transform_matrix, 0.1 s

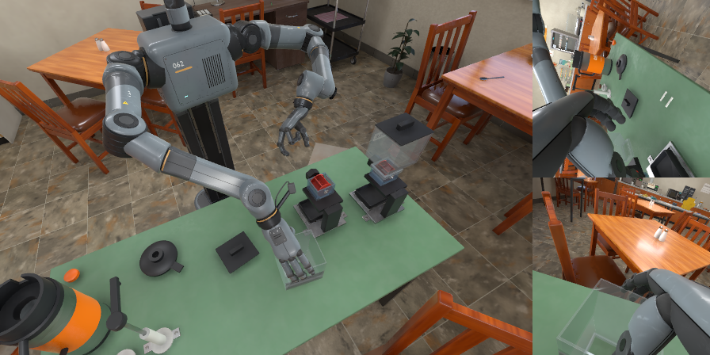R 754 -51 167, 9 33 -94, 96 -28 -1, 96, tips 17 -12 121, 29 107 122, 6 106 124, -18 109 120. L 457 168 224, 54 -6 -84, 11 99 0, 71, tips 17 -3 124, 28 -90 125, 6 -90 124, -13 -40 66. Base. Camera 974 -253 840, -57 32 -76, 55 83 -7
right matrix: 0.270 0.959 0.089 0.754 0.901 -0.284 0.329 -0.051 0.340 -0.009 -0.940 0.167; gripper: 0.096; thumb: 0.017 -0.012 0.121; index: 0.029 0.107 0.122; middle: 0.006 0.106 0.124; ring: -0.018 0.109 0.120
left matrix: -0.833 0.108 0.542 0.457 0.092 0.994 -0.058 0.168 -0.545 0.001 -0.838 0.224; gripper: 0.071; thumb: 0.017 -0.003 0.124; index: 0.028 -0.090 0.125; middle: 0.006 -0.090 0.124; ring: -0.013 -0.040 0.066
base: 0.000 0.000 0.000

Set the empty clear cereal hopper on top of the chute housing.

right matrix: 0.270 0.959 0.089 0.754 0.901 -0.284 0.329 -0.051 0.341 -0.009 -0.940 0.172; gripper: 0.087; thumb: 0.017 0.002 0.124; index: 0.029 0.101 0.123; middle: 0.006 0.094 0.125; ring: -0.018 0.108 0.120
left matrix: -0.834 0.108 0.542 0.457 0.092 0.994 -0.058 0.167 -0.545 0.001 -0.839 0.224; thumb: 0.017 -0.002 0.124; index: 0.027 -0.090 0.125; ring: -0.013 -0.041 0.066
